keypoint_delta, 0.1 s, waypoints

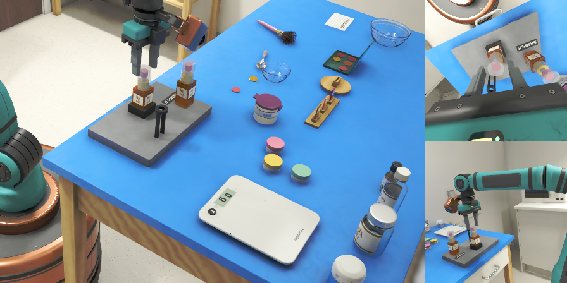R -72 689 1138, 0 100 0, 64 0 77, 45. Camera 845, 8 62 78, 99 -13 0

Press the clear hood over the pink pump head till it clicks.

R500452500499501499498501500
